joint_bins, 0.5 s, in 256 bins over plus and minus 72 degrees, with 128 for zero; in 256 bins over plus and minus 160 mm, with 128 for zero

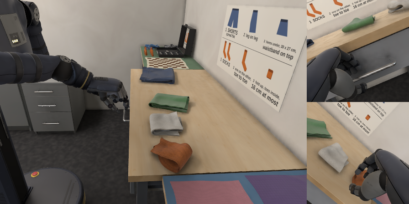R joints 81 71 -102 127 17 -46 78, 524 -240 295, 34 7 -94, 92 19 34, 12, tips 15 28 124, 15 66 126, 7 43 74, -10 40 66, -22 39 60. L joints -5 24 -24 96 -4 -16 46, 513 147 67, 42 -35 -84, -89 1 -45, 28, tips 15 -25 124, 21 -68 126, 4 -69 125, -13 -69 122, -27 -71 109. Torso joints 758. Base. Camera 567 -874 624, 11 89 -45, 99 -10 4

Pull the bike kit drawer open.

128 128 128 128 128 128 128 32 128 128 128 128 128 128 128 128 128 128 128 128 128 128 128 132 123 127 117 126 134 127 74 128 128 128 128 128 128 128 128 128 128 128 128 128 128 128 128 128 128 128
